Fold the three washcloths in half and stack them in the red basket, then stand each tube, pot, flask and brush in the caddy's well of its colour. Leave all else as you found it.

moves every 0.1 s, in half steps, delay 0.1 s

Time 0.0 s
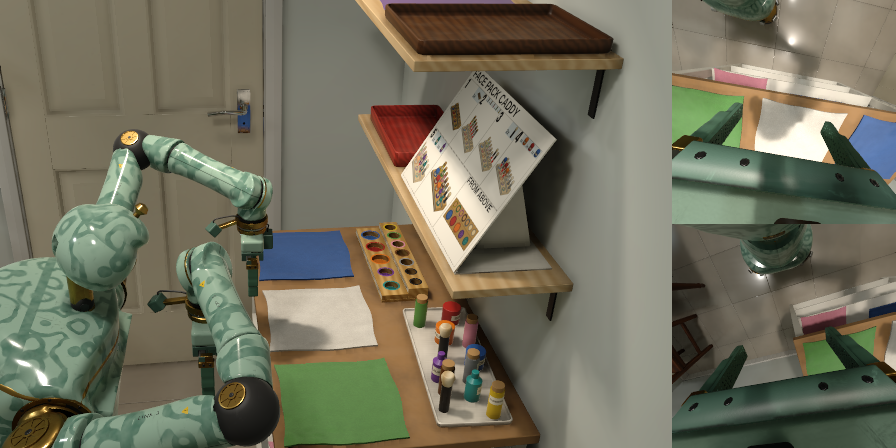C529 R453725516500600500489500599110e475684449 L461740614500600500490500599110e395674642

hold
R498496500 L498494500e498490496
R498486500e490476496 L498486500e496470488
R496474498e482458492 L498474500500500498500e494450482
R494464498500500498500e476446489 L496462500e492436480
R496456500e474440491 L496452500e494430478
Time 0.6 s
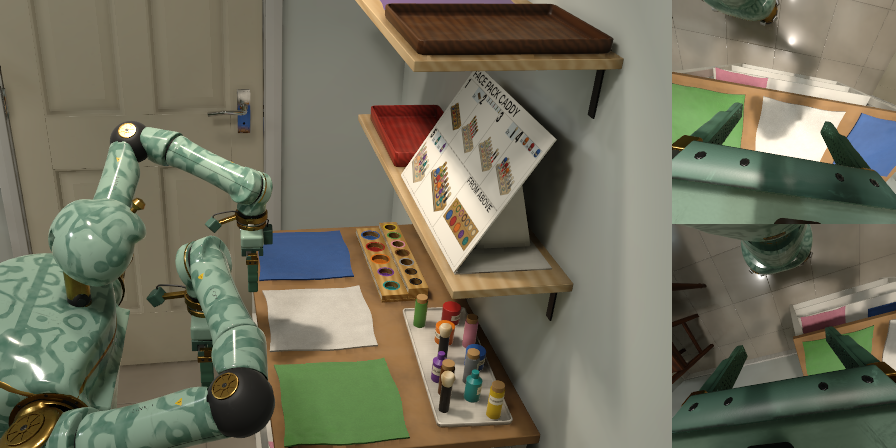C529 R452720516501600500490500599110e471676448 L461735614500600500490500599110e394665638

R498448500e472438491 L496446500e495428476
R500446500e474440491 L498444500e494434478
R498454500e478448494 L500454500e496444486
R498458500e480452496 L500460500e498450490
R498458500e480452496 L500458500e498450490
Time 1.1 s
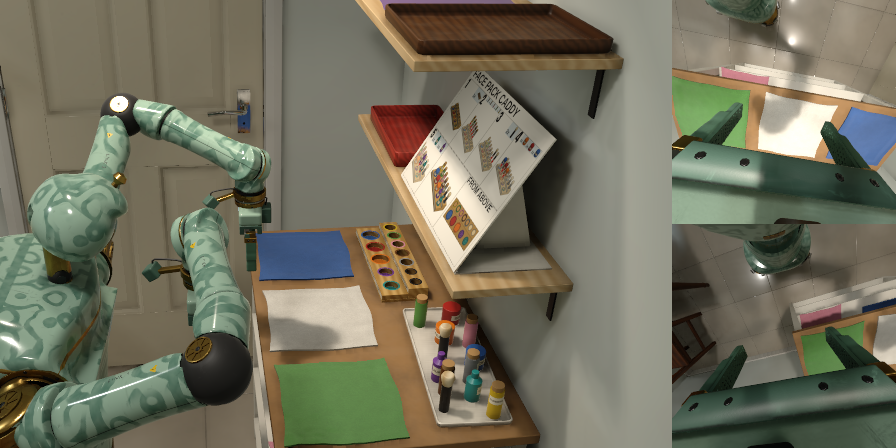C529 R452707516501600500490500599110e465661446 L461722614500600500490500599110e393648634

R498456500e480452496 L498454500e496448488
R498458500e482454496 L498458498e498450490
R500458500e482454496 L500458500e498452492
R500460500e484454496 L500460500e498454492
R500460500e484454498 L500458500e498454492
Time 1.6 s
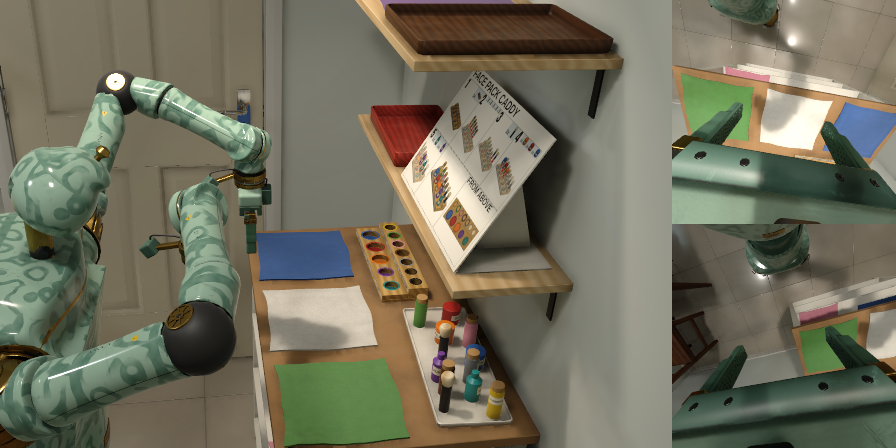C529 R452696516501600500489500599110e460649445 L461711614500600499490501599110e392635631

R500458500e484452498 L500456500e498454492
R500458500e484452498 L500456500e498454492
R500458500e486454498 L500458500e498454492
R500458500e486454498 L500458500e498454492
R500460500e486454498 L498460500e500456494
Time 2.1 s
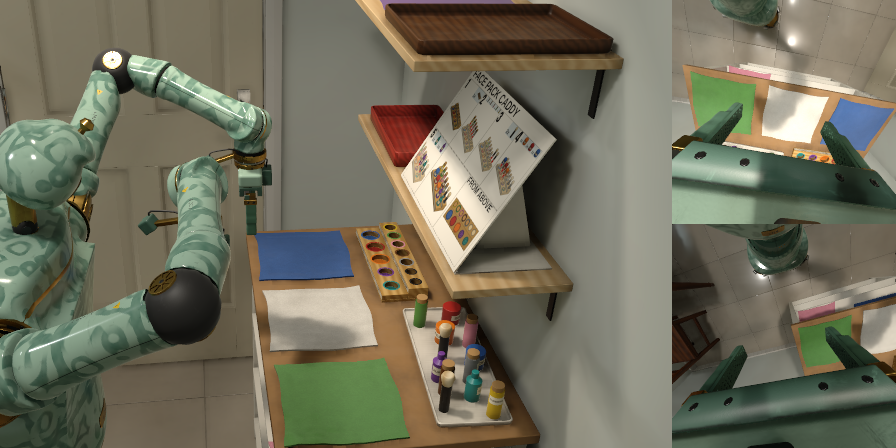C529 R452685516501600500490500599110e456636444 L461700614500600499490501599110e392623629

R500458500e486454498 L500458500e500456494
R500458500e486454500 L500458500e500456494
R500464500e488458500 L500464500e502458494
R500472500500500502500e492462500 L500472500e504462496
R500484500e494476500 L500484500e506474498
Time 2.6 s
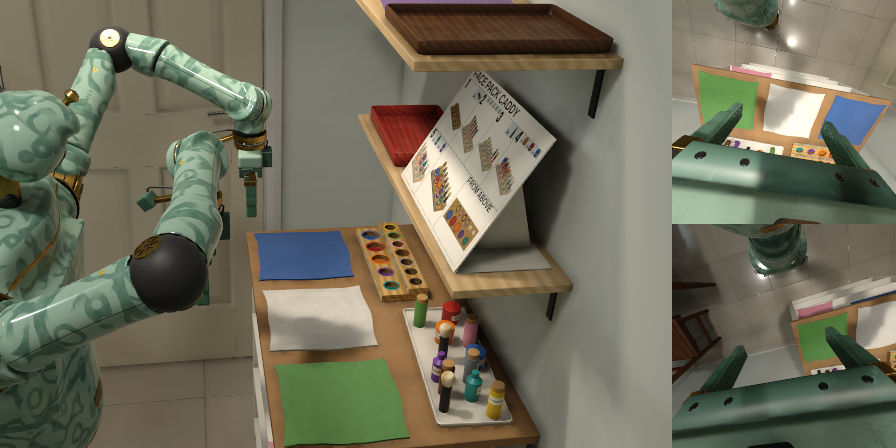C529 R452676516500600500490500599110e453625444 L461691614500600499490501599110e393612627

Le504490498
hold
hold
hold
hold
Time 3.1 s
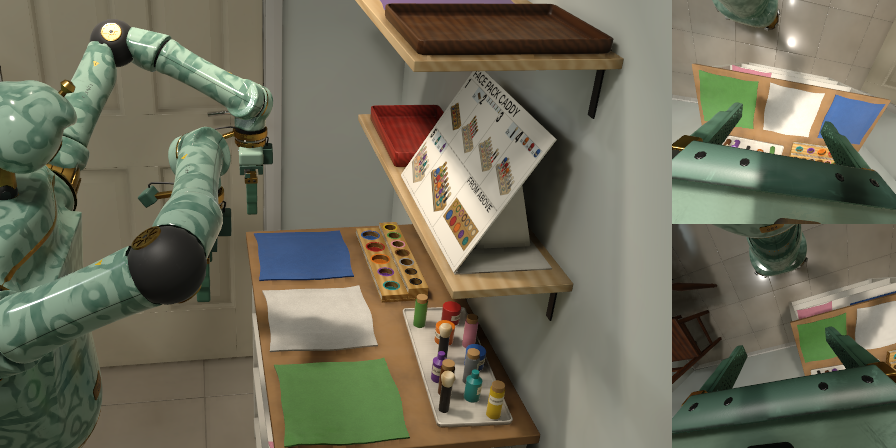C529 R453675516500600500490500599110e453624444 L461690614500600499490501599110e393611627

hold
R498500500500500502500
R494502504502500504500
R486504508506502508500e504508498
R480506512508502514500e504508498
